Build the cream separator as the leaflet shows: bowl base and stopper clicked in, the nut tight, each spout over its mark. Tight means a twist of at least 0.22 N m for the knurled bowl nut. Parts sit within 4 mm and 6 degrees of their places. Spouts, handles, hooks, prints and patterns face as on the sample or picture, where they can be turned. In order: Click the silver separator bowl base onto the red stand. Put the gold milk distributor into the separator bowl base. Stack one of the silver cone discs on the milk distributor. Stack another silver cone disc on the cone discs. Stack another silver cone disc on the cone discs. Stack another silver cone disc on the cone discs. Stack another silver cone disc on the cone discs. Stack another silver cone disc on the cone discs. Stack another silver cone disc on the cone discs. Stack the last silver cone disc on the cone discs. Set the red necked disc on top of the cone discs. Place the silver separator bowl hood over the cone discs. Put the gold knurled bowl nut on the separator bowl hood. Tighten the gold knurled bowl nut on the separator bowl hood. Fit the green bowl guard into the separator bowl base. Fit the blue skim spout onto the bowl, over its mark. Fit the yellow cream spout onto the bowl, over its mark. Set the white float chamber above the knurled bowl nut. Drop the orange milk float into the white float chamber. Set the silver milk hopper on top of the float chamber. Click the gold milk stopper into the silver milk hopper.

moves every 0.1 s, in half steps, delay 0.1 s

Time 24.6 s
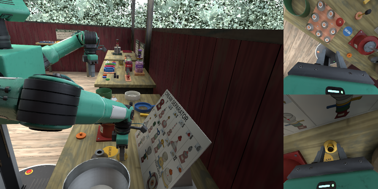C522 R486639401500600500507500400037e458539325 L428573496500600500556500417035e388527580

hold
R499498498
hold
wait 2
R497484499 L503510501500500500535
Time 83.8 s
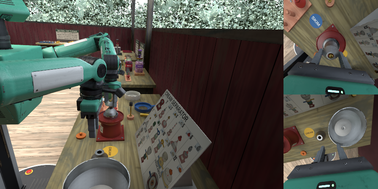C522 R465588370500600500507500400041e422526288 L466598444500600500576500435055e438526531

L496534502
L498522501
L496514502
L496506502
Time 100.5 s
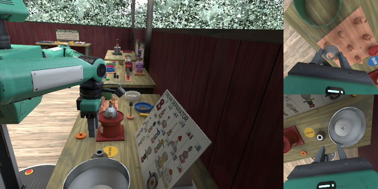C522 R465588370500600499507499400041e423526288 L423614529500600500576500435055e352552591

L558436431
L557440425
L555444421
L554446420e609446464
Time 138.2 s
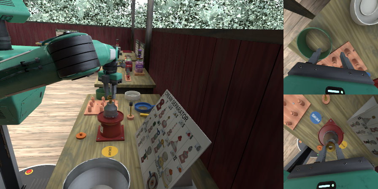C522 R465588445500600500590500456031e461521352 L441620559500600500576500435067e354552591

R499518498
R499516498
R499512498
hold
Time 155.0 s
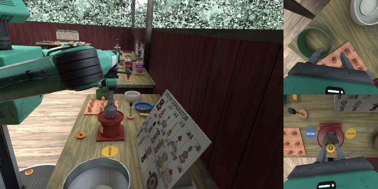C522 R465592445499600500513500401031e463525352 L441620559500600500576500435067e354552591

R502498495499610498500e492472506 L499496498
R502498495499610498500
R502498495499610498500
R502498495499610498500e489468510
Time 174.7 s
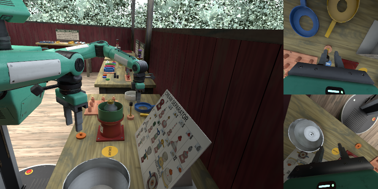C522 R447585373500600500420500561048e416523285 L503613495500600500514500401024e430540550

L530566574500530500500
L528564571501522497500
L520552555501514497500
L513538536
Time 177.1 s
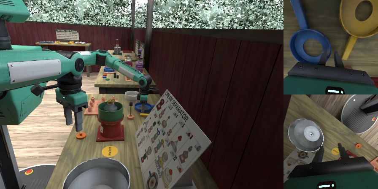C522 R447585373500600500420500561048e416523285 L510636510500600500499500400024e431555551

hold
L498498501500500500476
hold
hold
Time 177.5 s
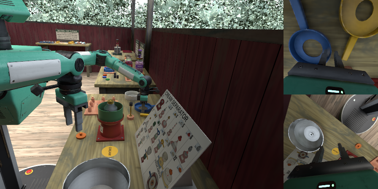C522 R447585373500600500420500561048e416523285 L510636510500600500499500400004e431555551

hold
hold
hold
L498484501502500499506
L497466499
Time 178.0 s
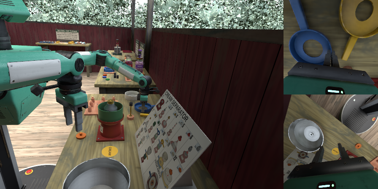C522 R448585373500600500420500561048e416523285 L510636510500600500499500400003e431555551

L496438491502494499500
L491416482500488500500e497456499
L486408471500478500500e498450496
L481412462502468499500e499454494
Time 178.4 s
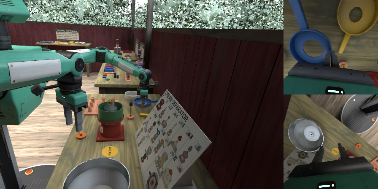C522 R447585373500600500420500561048e416523285 L509621507500600500508500400003e430546552

L480426456502464499500e502462490
L480434454500464500500e503464487
L479440453500464500500e504464485
L478442451502462499500
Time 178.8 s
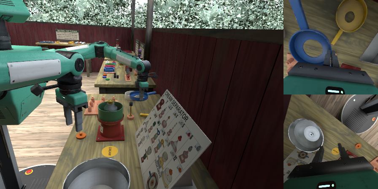C522 R448585373500600500420500561048e416523286 L505607497500600500534500406004e429538550

L477446449502462499500
L473450446500464500500
L475450445500464500500
L474452444500464500500
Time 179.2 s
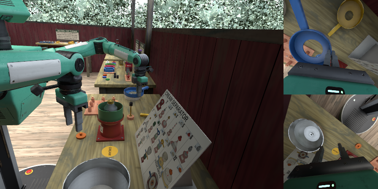C522 R448585373500600500420500561048e416523286 L500595484500600500561500421004e430532547

L473456442500462500500e508466471
L471460441502462499500
L472460438502462499500
L471462436500464500500
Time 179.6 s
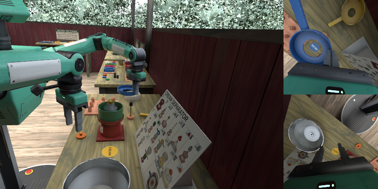C522 R447585373500600500420500561048e416523286 L494587471500600500580500440004e432525541

L472466438500464500500
L469468437500464500500
L466470432500462500500e511468454
L467474429500464500500e511468450
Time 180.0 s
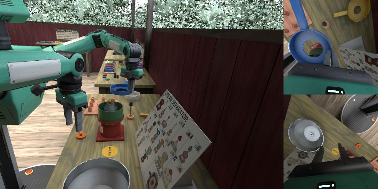C522 R448585373500600500420500561048e416523286 L489582459500600500592500461004e433519534

L465482421502468499500e515474444
L462492418500474500500e516482443
L469502437500484500500
L479510461500492500500
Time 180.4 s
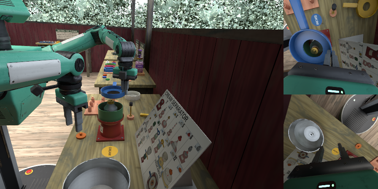C522 R447585372500600500420500561048e416523286 L482581443501600500598499479004e436514524

L489514483
L495512494
hold
L496500502501500502500
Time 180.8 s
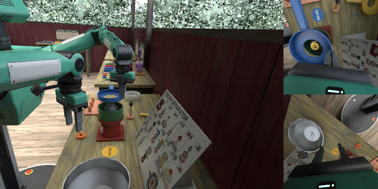C522 R448585373500600500420500561048e416523286 L481583441501600500598499480004e437515522

hold
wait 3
L497496504
L498496505
hold
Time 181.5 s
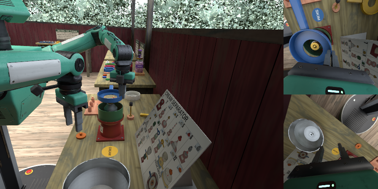C522 R448585373500600500420500561048e416523286 L481583441500600500598500480004e437515522

hold
hold
L496506502
L496516502
L496530502
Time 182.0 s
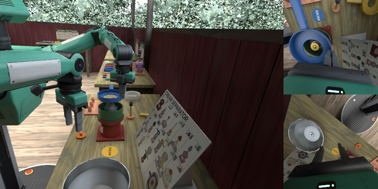C522 R447585373500600500420500561048e416523286 L481585441500600500598500480004e437516522

L497536504
L497534504
L498526501
L498518501
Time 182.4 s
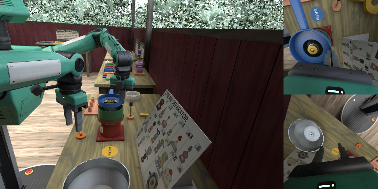C522 R448585373500600500420500561048e416523286 L481592441500600500598500480004e439520523

L496514502
L496512502e503504496
L496510502e503502496
L498504501
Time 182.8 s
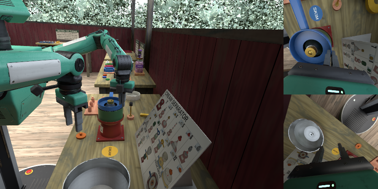C522 R448585373500600500420500561048e416523286 L481595441500600500598500480004e439521522

hold
hold
hold
L497500504500500500520
hold
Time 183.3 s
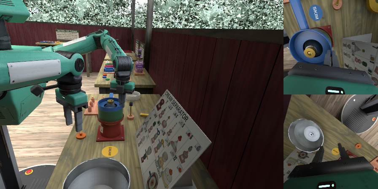C522 R447585373500600500420500561048e416523286 L481596441500600500598500480004e439521522

hold
hold
hold
hold
L498484501
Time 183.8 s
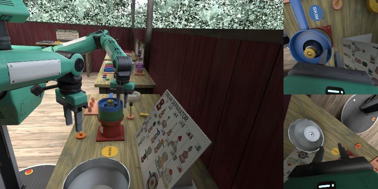C522 R447585373500600500420500561048e416523286 L481596441500600500598500480024e439521522

L499470503
L506464508
L520470517500506500500
L543484537500524500500
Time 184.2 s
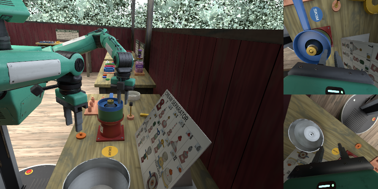C522 R447585373500600500420500561048e416523286 L483590443500600500598500479024e438519523

L564500553500544500500e504526516
L574516564500564500500e508538516
L576522563500580500500e511546513
L571528558500588500500e512550507
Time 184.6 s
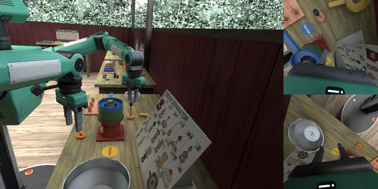C522 R448585373500600500420500561048e416523286 L500593456500600500575500434024e440526527

L569534558500592500500e514550502
L568538556500592500500e513548498
L566542557499590498500e513548496
L564548553499590498500e516552488
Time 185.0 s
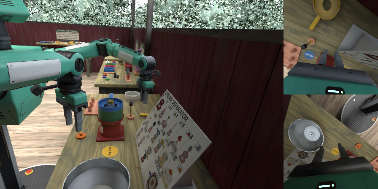C522 R448585373500600500420500561048e416523286 L512600466499600500528500404024e442536527

L562550552502590499500e517552480
L558556549502592499500e517554476
L554562547499590498500e518554473
L549574540499582498500
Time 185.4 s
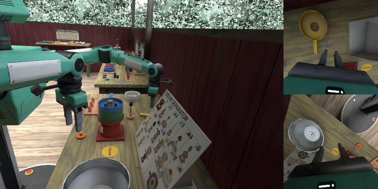C522 R447585373500600500420500561048e416523285 L525612476499600500464500407024e445547523

L542576535499566498500
L527566522502542499500
L512548512502522499500
L504528504
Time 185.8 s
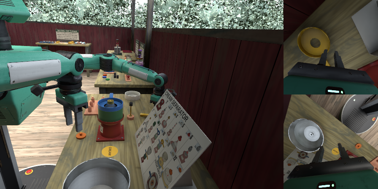C522 R448585373500600500420500561048e416523285 L532627482499600500435500424024e447557518

L499514503499502498500
L498504501
hold
hold
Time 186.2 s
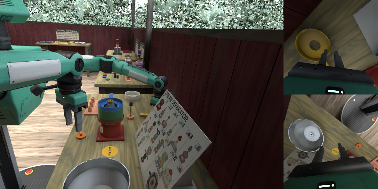C522 R447585373500600500420500561048e416523285 L532629482500600500435500424024e447558518

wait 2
L497508504
L498518505
L498528505
L499530503
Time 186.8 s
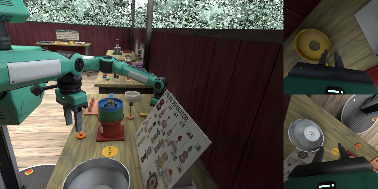C522 R447585373500600500420500561048e416523286 L532631482500600500435500424024e447560518

L498524501
L498514501
hold
hold
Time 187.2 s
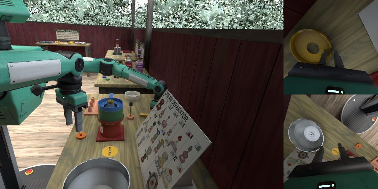C522 R448585373500600500420500561048e416523286 L532636482500600500435500424024e447563517

hold
L496498502500500500476
hold
hold
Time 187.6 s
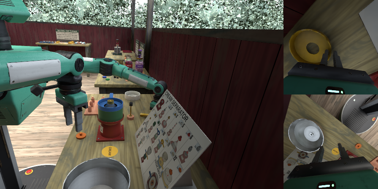C522 R448585373500600500420500561048e416523285 L532636482500600500435500424002e447563517

hold
hold
hold
L498484501500500500506e501488493
L498464501500498500500
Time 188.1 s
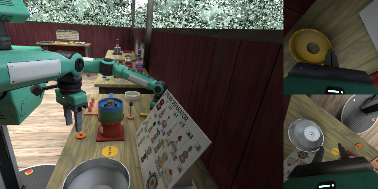C522 R448585373500600500420500561048e416523285 L532636482500600500435500424002e447562517

L497430495502490499500
L492406488502480499500
L488392475500462500500
L482392464500446500500e498440492
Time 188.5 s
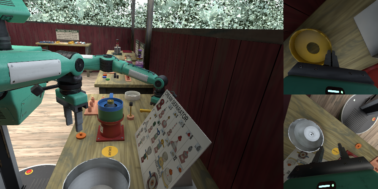C522 R448585373500600500420500561048e416523285 L532621480500600500443500418002e447552519

L473400451500434500500e496440491
L464404442500428500500e496440488
L455416435500428500500e496448488
L447422430500428500500e494446487
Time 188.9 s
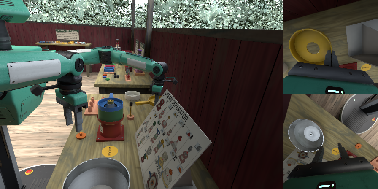C522 R448585373500600500420500561048e416523285 L525599468500600500494500400002e446539518

L439432430500428500500
L431438429500426500500
L422446434500426500500
L414452435500426500500e487454497
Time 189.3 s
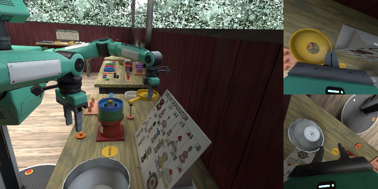C522 R448585373500600500420500561048e416523286 L513588454500600500539500408002e444529517

L408460441500428500500e484452499
L404468445500430500500e484454499
L399478454498440501500e482458504
L401488462498454501500
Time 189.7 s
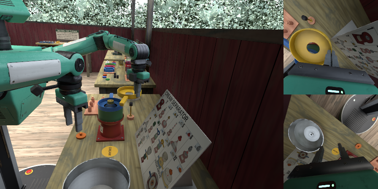C522 R447585373500600500420500561048e416523286 L494580442501600501579500439002e440518518

L420502477498472501500
L445512489499486503500
L471516496
L486512498
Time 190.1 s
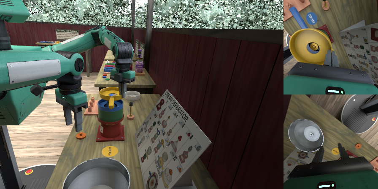C522 R447585373500600500420500561048e416523286 L480582437500600500589500455002e438516520

L496506500
hold
hold
hold
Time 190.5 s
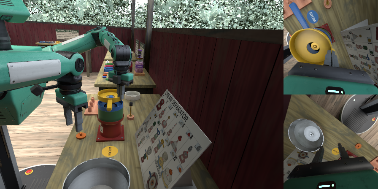C522 R448585373500600500420500561048e416523286 L479583437500600500589500455002e438517520

L496504502
L496514502
L496520502
L498518501
L498516501
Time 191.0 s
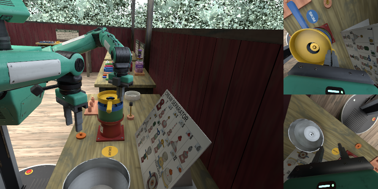C522 R448585373500600500420500561048e416523286 L479587437500600500589500455002e439519520

L496514502
L496512502
L496508502
L498504501
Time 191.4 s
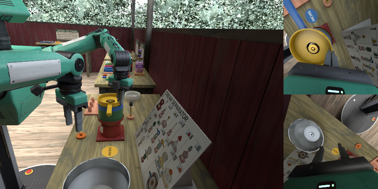C522 R447585373500600500420500561048e416523286 L479590437500600500589500455002e440520520

hold
hold
hold
L496500502500500500522
hold
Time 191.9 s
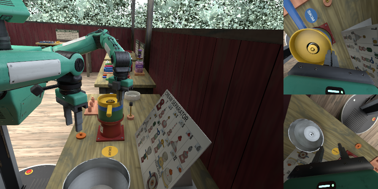C522 R447585373500600500420500561048e416523286 L479590437500600500589500454002e440520520

hold
L499498503
hold
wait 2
L498486501e497490495
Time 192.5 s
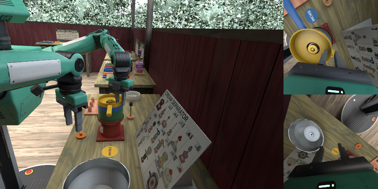C522 R447585373500600500420500561048e416523286 L479590437500600500589500454024e440520520

L499472503
L498464510
L501468524
L509476554500502500500
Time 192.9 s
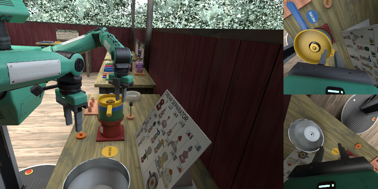C522 R447585373500600500420500561048e416523286 L480584440500600500589500454024e438517522

L517482583
L520490604500504500500e471506572
L519498611e468508571
L520504613500506500500e468516571
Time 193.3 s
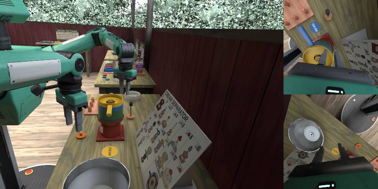C522 R448585373500600500420500561048e416523286 L484583458500600500588500453024e432518536

L520508613500506500500e468522570
L519516611502506499500e468524562
L517520612502508499500e468528561
L516524613500508500500e468528556
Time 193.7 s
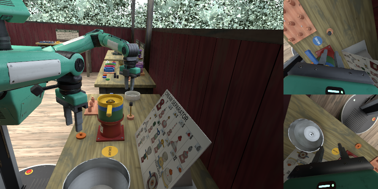C522 R447585373500600500420500561048e416523285 L488586482500600500585500448024e425523550

L516526608500506500500e468526552
L516530608500506500500e469528546
L515532606500508500500
L515536606502508499500
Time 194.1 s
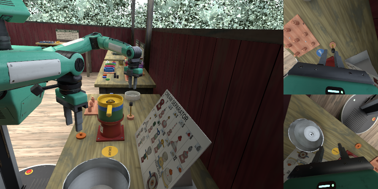C522 R447585373500600500420500561048e416523285 L492593507500600499582500443024e418529560

L515538606502506499500
L513542603500506500500e477528529
L511544604500506500500e479528526
L512546601502506499500e482530522
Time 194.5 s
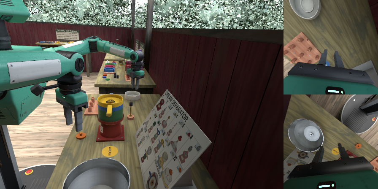C522 R447585373500600500420500561048e416523285 L495601526500600499580500440024e412535567

L512548601502508499500e485532519
L511552599500508500500e489530514
L510554598500506500500
L509556594502504499500
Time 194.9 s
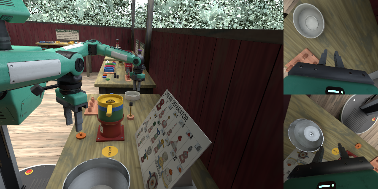C522 R447585373500600500420500561048e416523286 L498614549500600500576500436024e409541571

L507558590
L505548569
L503534547500502500500
L502520526
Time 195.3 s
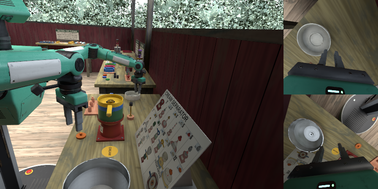C522 R447585373500600500420500561048e416523286 L499623562499600500576500435024e408548572

L500512513
Le504496496
hold
hold
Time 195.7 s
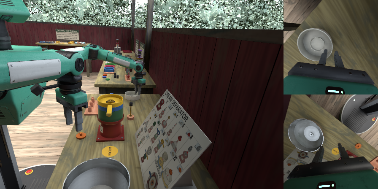C522 R447585373500600500420500561048e416522286 L499624564500600500576500434024e409548572

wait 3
L499498498
L500498496
hold
hold
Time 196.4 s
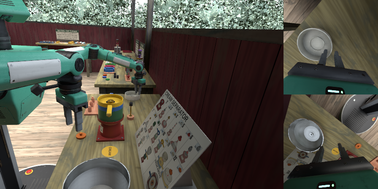C522 R447585373500600500420500561048e416523286 L499624563500600500576500435024e409548572

hold
L502510499
L504524498
L504540498
